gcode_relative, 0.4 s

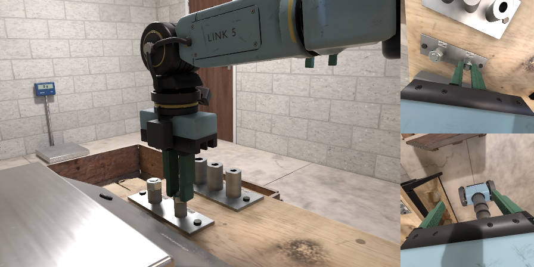R 416 67 216, 0 0 -100, 0 -100 0, 110. L 345 610 48, 1 0 -100, -99 -13 -1, 18. Camera -22 892 251, 72 -65 -24, -67 -74 -3

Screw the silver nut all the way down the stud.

T2 G91 G1 X-0.4 Y0.2 Z-0.2 A0.2 B0.2 C-16.9 S12.5
